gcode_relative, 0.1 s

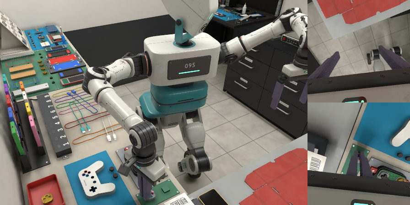R 580 -323 39, 0 0 -100, -88 -47 0, 8. L 429 313 175, 0 0 -100, 0 -100 0, 128. Base. Camera 1082 -444 766, -78 23 -57, 28 96 0

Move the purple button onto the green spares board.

T1 G91 G1 X-0.2 Y-0.6 Z-3.0 A0.0 B0.0 C0.0 S8.0
